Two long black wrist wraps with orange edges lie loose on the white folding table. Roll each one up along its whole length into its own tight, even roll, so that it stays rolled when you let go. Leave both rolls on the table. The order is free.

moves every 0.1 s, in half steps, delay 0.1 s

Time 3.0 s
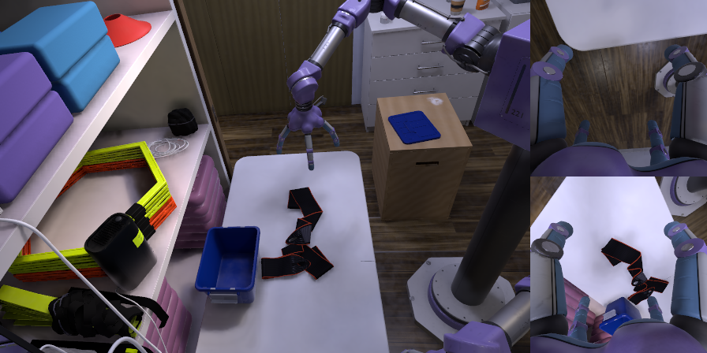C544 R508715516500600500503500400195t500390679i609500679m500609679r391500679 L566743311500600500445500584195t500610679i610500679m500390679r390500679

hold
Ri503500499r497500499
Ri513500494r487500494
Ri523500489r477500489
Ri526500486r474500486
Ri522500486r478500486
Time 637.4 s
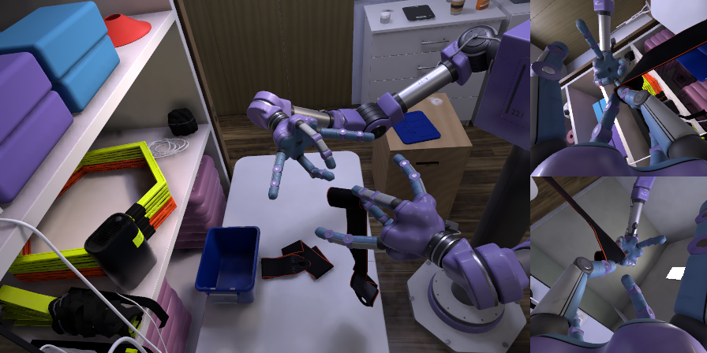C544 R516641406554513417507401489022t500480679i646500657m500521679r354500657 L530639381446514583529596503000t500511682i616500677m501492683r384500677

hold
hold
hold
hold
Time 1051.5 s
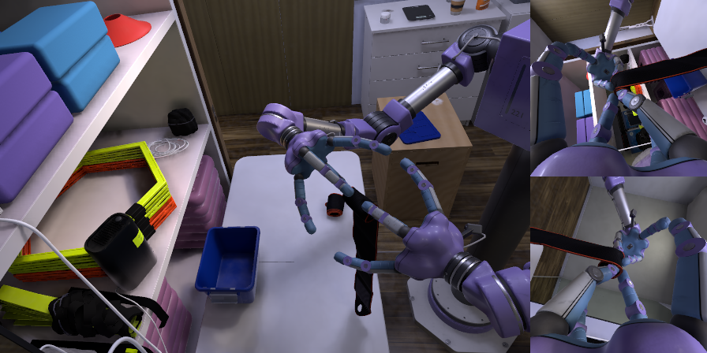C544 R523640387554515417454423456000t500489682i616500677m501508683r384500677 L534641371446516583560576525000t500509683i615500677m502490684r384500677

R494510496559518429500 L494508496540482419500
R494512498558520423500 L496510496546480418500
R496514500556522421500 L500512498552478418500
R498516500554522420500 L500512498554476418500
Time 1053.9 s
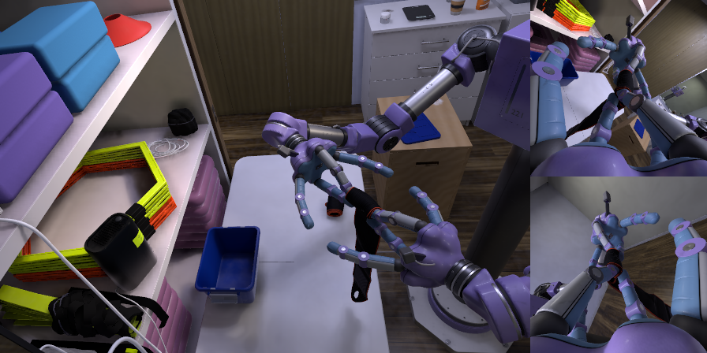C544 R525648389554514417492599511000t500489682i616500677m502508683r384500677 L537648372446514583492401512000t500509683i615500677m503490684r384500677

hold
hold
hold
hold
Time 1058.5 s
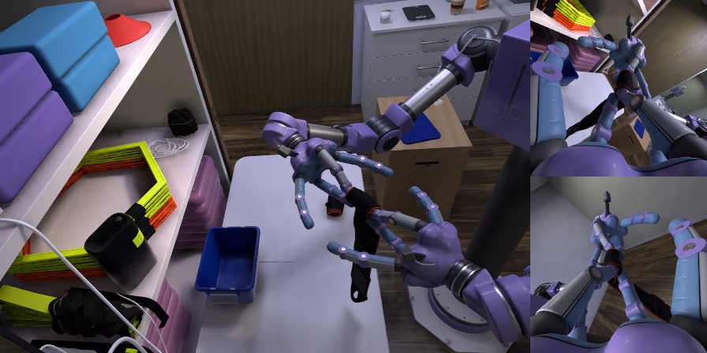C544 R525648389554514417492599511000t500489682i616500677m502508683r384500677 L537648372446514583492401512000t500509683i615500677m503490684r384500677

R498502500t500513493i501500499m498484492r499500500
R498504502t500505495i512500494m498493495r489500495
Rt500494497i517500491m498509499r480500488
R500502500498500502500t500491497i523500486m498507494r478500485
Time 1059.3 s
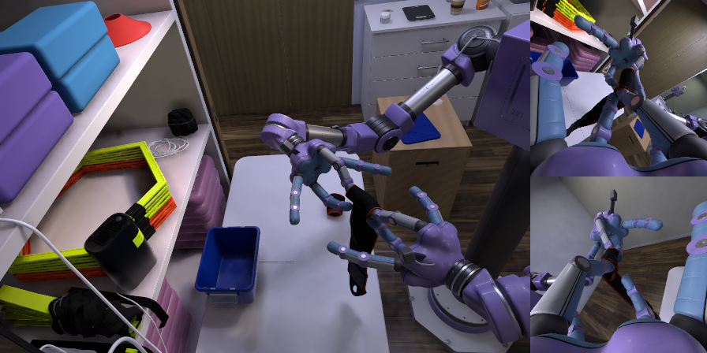C544 R524649389554513417473596498026t500477679i643500660m500523679r356500660 L537648372446514583492401512000t500509683i615500677m503490684r384500677

R487488489452486582500m500499500r495500496
R487484489455484592500r495500496
R489480489455482596500
R491480491451480590500t500501500
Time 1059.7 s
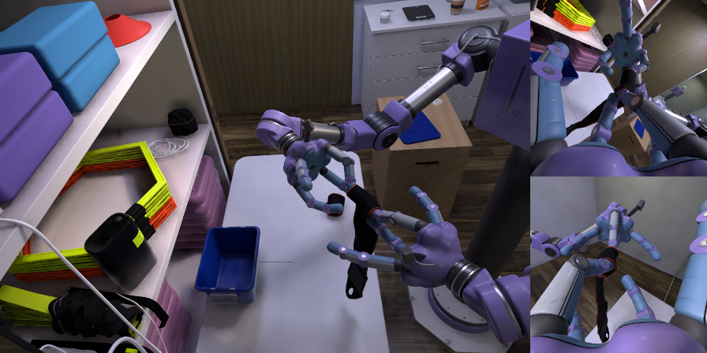C544 R521646387554519418426557465027t500475678i645500658m500522679r355500659 L537648372446514583492401512000t500509683i615500677m503490684r384500677

R495480492448478584500
R502480496448478582500t500502500
R506480498446480582500
R506482500444480579500t500502501
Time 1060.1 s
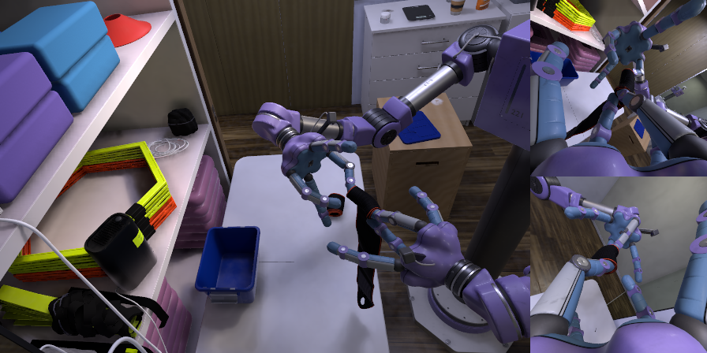C544 R521642385553522418419487443026t500477678i646500658m500522679r354500657 L537648372446514583492401512000t500509683i615500677m503490684r384500677

R508484503442480575500
R510488505440482573500
R513490507440484573500t500501500
R513492509440484575500
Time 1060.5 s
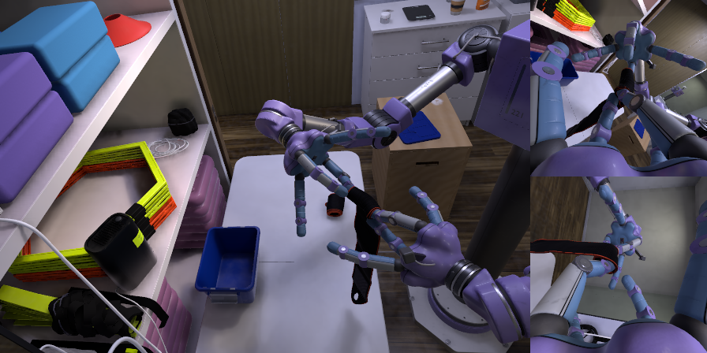C544 R523639386553517417452425454024t500478679i646500658m500522679r354500657 L537648372446514583493401512000t500509683i615500677m503490684r384500677

R515492511440484581500
R517496511442486585500
R517500513444486585500t500501499
R517504513446486584500
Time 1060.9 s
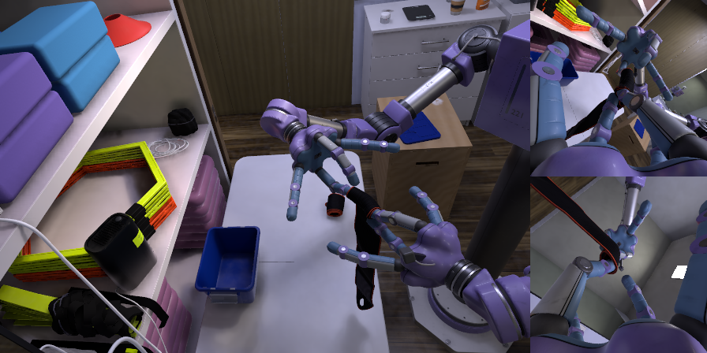C544 R526637388554513417511401491024t500478679i646500658m500522679r354500657 L537648372446514583493401512000t500509683i615500677m503490684r384500677

R515508511448486584500
R515508509449484586500
R513510509451480592500t500499500
R511514507455480596500
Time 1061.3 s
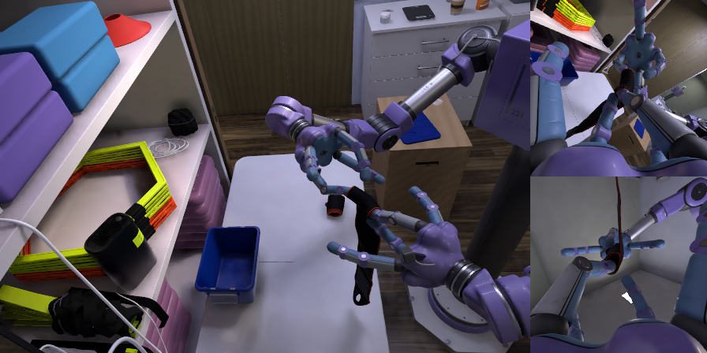C544 R530639390554516417566431529023t500479679i646500658m500522679r354500657 L537648372446514583492401512000t500509683i615500677m503490684r384500677

R508516505453480590500
R504518506450478582500
R498518504457482568500
R498512502466486553500t500503500m500497500
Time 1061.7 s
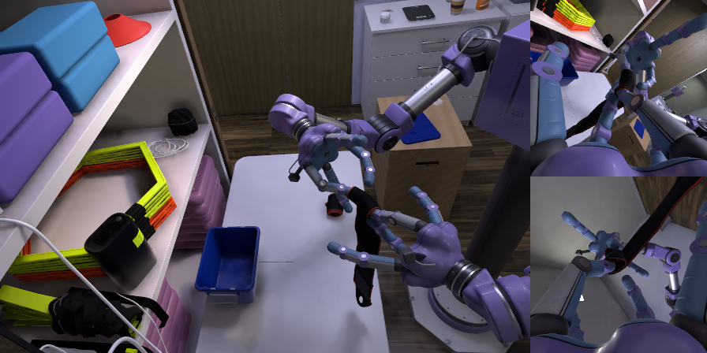C544 R531643392553522418584497554024t500478679i646500658m500522679r354500657 L537648372446514583492401512000t500509683i615500677m503490684r384500677

R500506500478492532500t500505500m500495500
R498504500
Rt500505500m500495500
Rt500505500m500495500
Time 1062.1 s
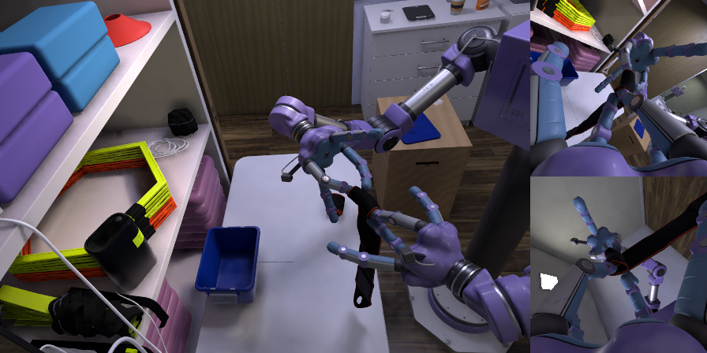C544 R530644392553522418580521557016t500482679i646500658m500518679r354500657 L537648372446514583492401512000t500509683i615500677m503490684r384500677

Rt500505500m500495500
Rt500505500m500494500
Rt500505500m500494500
Rt500505500m500494500
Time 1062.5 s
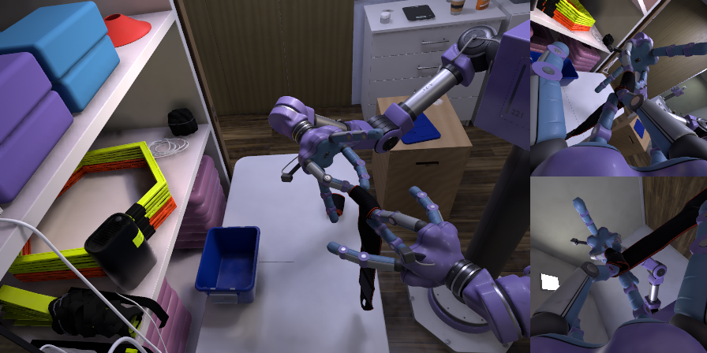C544 R530644392553522418580520557004t500489679i646500658m500512680r354500657 L537648372446514583492401512000t500509683i615500677m503490684r384500677

Rt500505500m500492501
Rt500507499m500491500
Rt500509499m500490498
Rt500508497m500489495r501500501
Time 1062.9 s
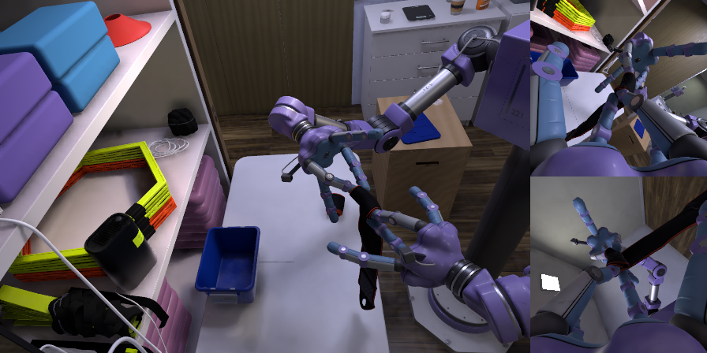C544 R530644392553522418580520557001t500491681i646500658m500511684r354500657 L537648372446514583492401512000t500509683i615500677m503490684r384500677

Rt500511494i495500504m500482492r504500503
Rt500512492i492500506m500478489r507500506
Ri492500506r508500506
R498500500i492500506r508500506
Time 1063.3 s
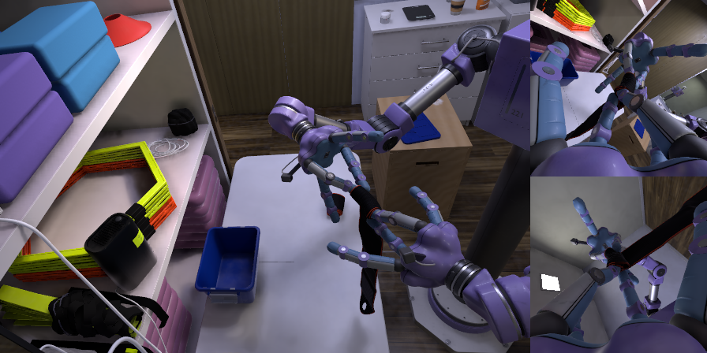C544 R530644392553522418580520557000t500491682i640500662m500510684r359500661 L537648372446514583492401512000t500509683i615500677m503490684r384500677

R496500498i492500506r508500506
R496502498i492500505r508500505
R496502498i492500505r508500505
R496500500i492500505r508500505
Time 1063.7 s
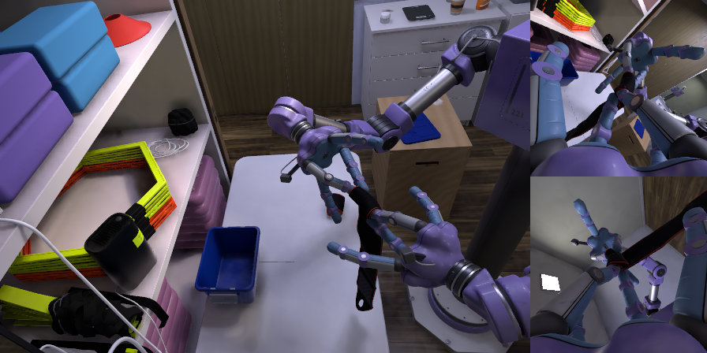C544 R530644392553522418580520557000t500490682i631500668m500510684r369500669 L537648372446514583492401512000t500509683i615500677m503490684r384500677

R496498500i493500504r508500505
Ri492500504r509500505
R498500498i492500504r508500504
Rr506500503
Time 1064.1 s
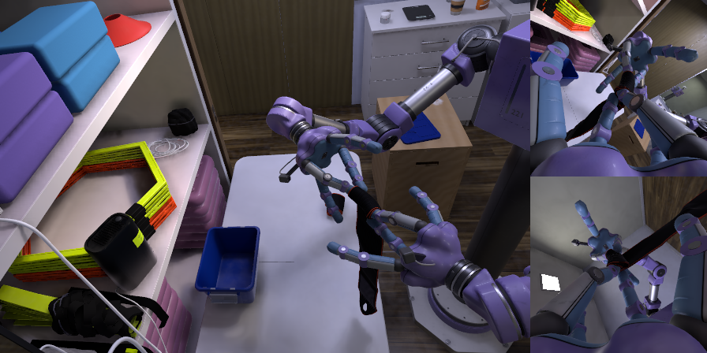C544 R529644392553522418580520557000t500490682i622500673m500510684r378500674 L537648372446514583492401512000t500509683i615500677m503490684r384500677

Ri495500503r505500502
hold
hold
hold
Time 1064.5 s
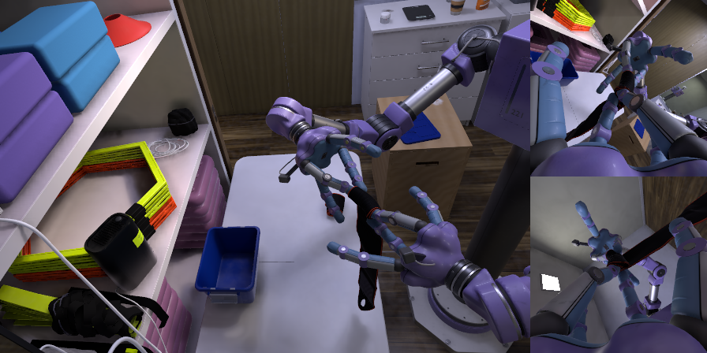C544 R529644392553522418580520557000t500490682i616500677m500510684r384500677 L537648372446514583492401512000t500509683i615500677m503490684r384500677

hold
hold
hold
hold
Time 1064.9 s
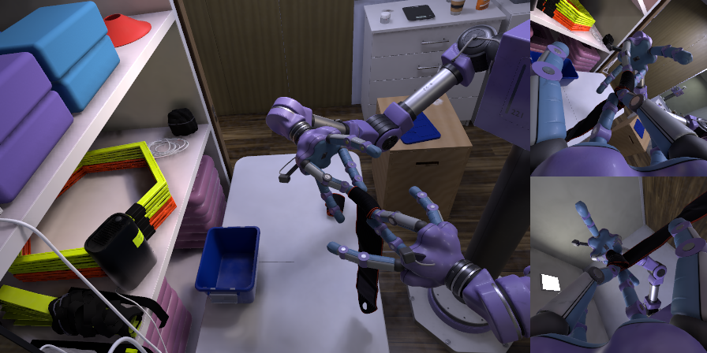C544 R529644392553522418580520557000t500490682i616500677m500510684r385500677 L537648372446514583492401512000t500509683i615500677m503490684r384500677

hold
hold
hold
hold
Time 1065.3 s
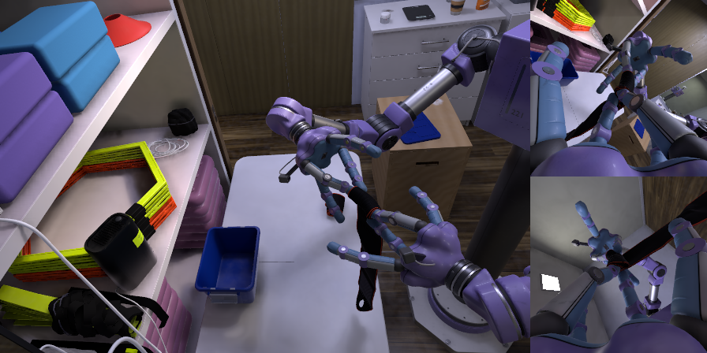C544 R529644392553522418580520557000t500490682i616500677m500510684r385500677 L537648372446514583492401512000t500509683i615500677m503490684r384500677

hold
hold
hold
hold
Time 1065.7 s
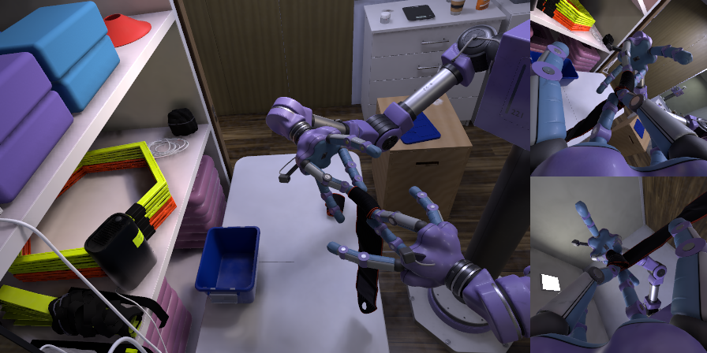C544 R529644392553522418580520557000t500490682i616500677m500510684r385500677 L537648372446514583492401512000t500509683i615500677m503490684r384500677

hold
hold
hold
hold
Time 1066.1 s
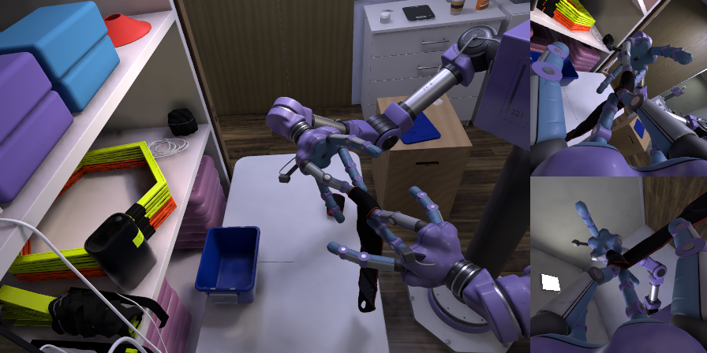C544 R529644392553522418580520557000t500490682i616500677m500510684r385500677 L537648372446514583492401512000t500509683i615500677m503490684r384500677

hold
hold
hold
hold
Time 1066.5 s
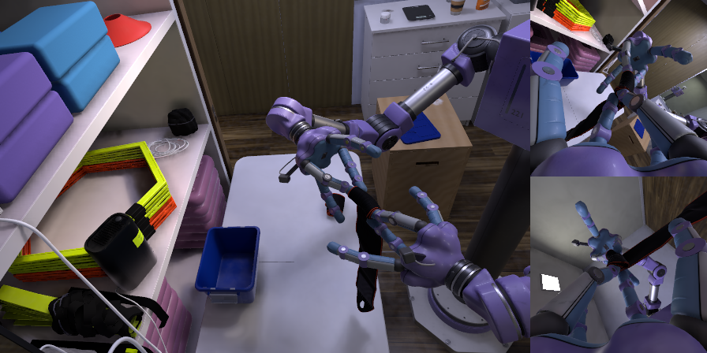C544 R529644392553522418580520557000t500490682i616500677m500510684r385500677 L537648372446514583492401512000t500509683i615500677m503490684r384500677

hold
hold
hold
hold
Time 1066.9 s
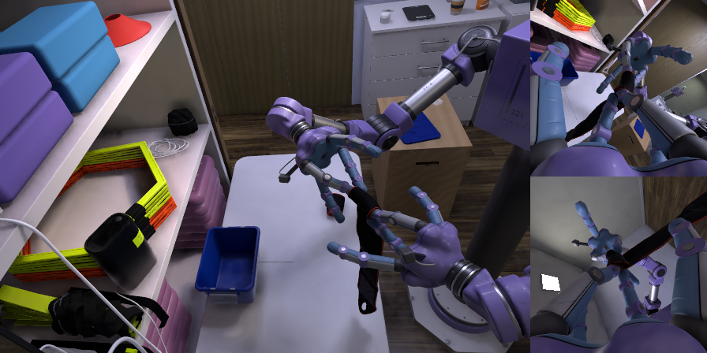C544 R529644392553522418580520557000t500490682i616500677m500510684r385500677 L537648372446514583492401512000t500509683i615500677m503490684r384500677

hold
hold
hold
hold
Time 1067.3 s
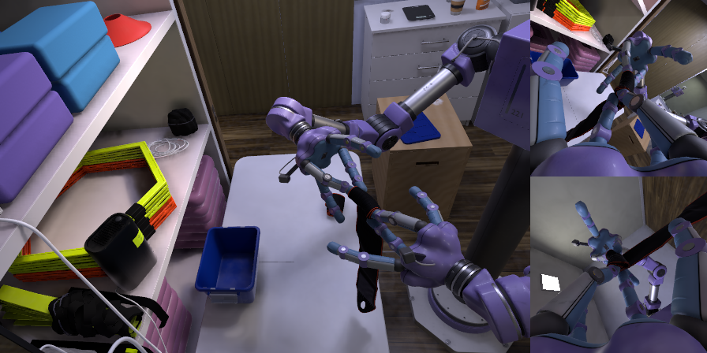C544 R529644392553522418580520557000t500490682i616500677m500510684r385500677 L537648372446514583492401512000t500509683i615500677m503490684r384500677

hold
hold
hold
hold
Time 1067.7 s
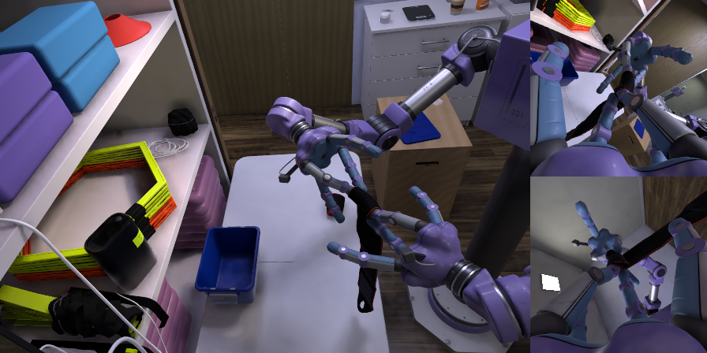C544 R529644392553522418580520557000t500490682i616500677m500510684r385500677 L537648372446514583492401512000t500509683i615500677m503490684r384500677

hold
hold
hold
hold
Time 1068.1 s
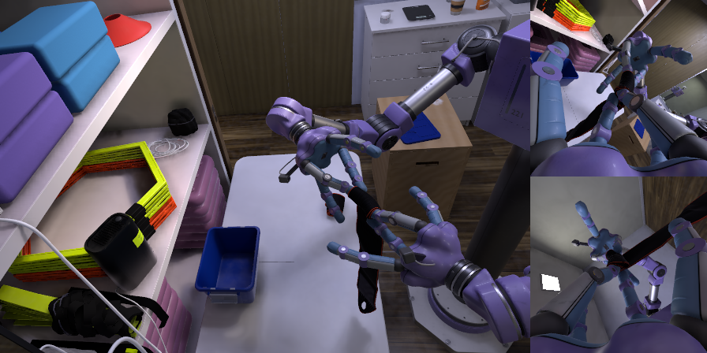C544 R529644392553522418580520557000t500490682i616500677m500510684r385500677 L537648372446514583492401512000t500509683i615500677m503490684r384500677

hold
hold
L500502500t500489494i504500498m497516492r496500499
L500502502t500499497i515500492m497504497r486500493
L500502502t500510498i522500487m497490498r478500487
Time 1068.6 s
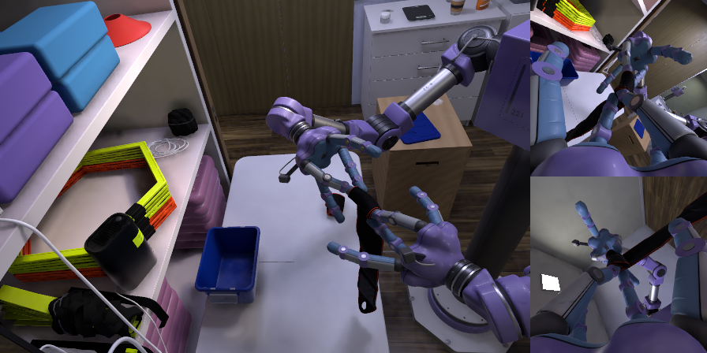C544 R529644392553522418580520557000t500490682i616500677m500510684r385500677 L537648372446514583493401512000t500509683i616500677m503490683r383500677

L498502500498500502500t500512498i522500486m497486498
L496502498487502519500t500514499i518500487m496484496r484500489
L494500496475506538500t500510497m498487497r489500491
L490496495462510557500t500502498m500496499
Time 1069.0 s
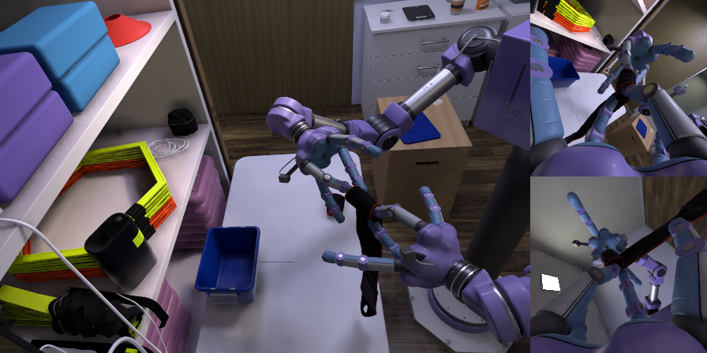C544 R529644392553522418580520557000t500490682i616500677m500510684r385500677 L536649372446514583495401514014t500519681i638500664m501485681r364500665

L487492493455512568500t500498499
L485490493446516574500
L485486491434518575500
L485484493432518578500
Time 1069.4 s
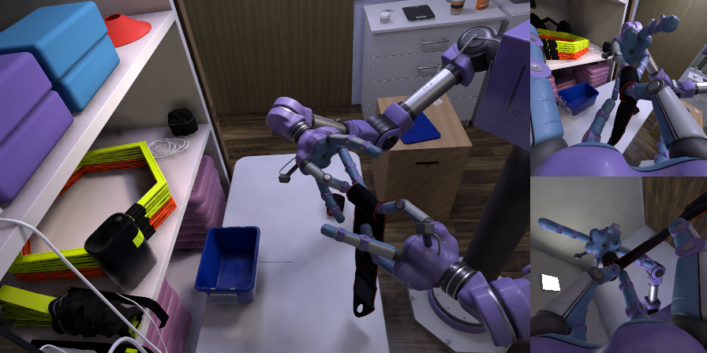C544 R529644392553522418580520557000t500490682i616500677m500510684r385500677 L534647371446515583544421543025t500522679i646500658m500478679r355500658

L488482497436520579500
L492482499442522579500
L496480500444522581500
L498480504446522582500
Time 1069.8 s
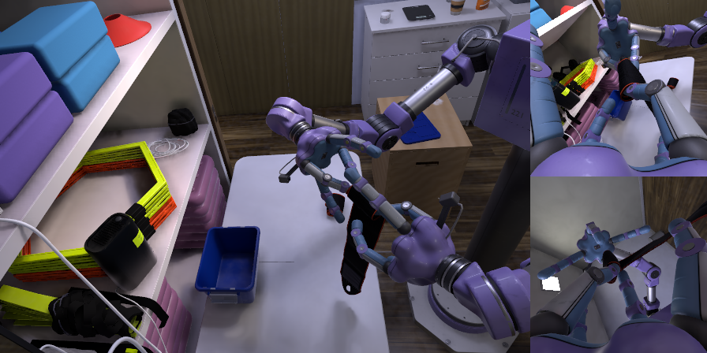C544 R529644392553522418580520557000t500490682i616500677m500510684r385500677 L531644370447523582581485557025t500522679i646500658m500478679r354500658

L502482506450520582500
L505484508454520582500
L509488507456518584500
L511490509459516586500
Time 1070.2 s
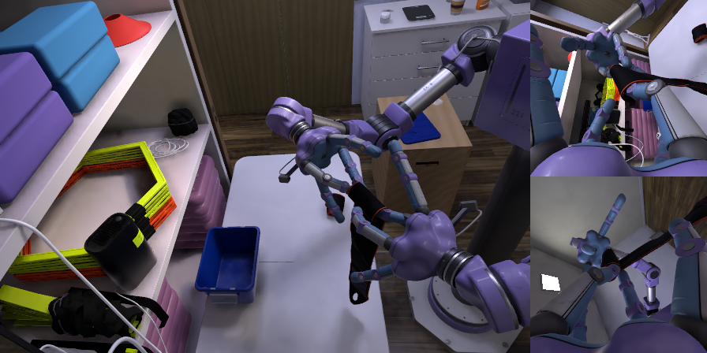C544 R529644392553522418580520557000t500490682i616500677m500510684r385500677 L531640371446521582579546540025t500522679i646500658m500478679r354500658

L515492509455516586500
L517492511449516586500
L517494511445516587500
L517500513443516587500
